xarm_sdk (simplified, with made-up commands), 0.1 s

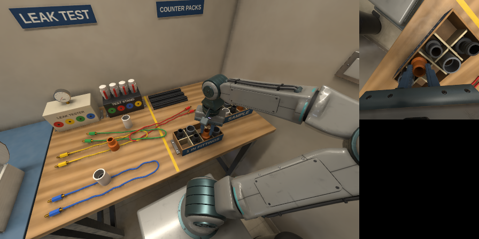R 287 -158 81, -1 -1 -100, 72 69 -1, 27. Base. Head -26 46. Camera -4 115 547, 63 -30 -72, -43 -90 0
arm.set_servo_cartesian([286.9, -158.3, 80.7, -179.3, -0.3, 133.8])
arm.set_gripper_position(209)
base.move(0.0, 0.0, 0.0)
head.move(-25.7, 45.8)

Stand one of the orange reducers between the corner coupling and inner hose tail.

arm.set_servo_cartesian([287.2, -158.5, 67.2, -179.3, -0.2, 133.8])
arm.set_gripper_position(2)
head.move(-25.8, 45.9)
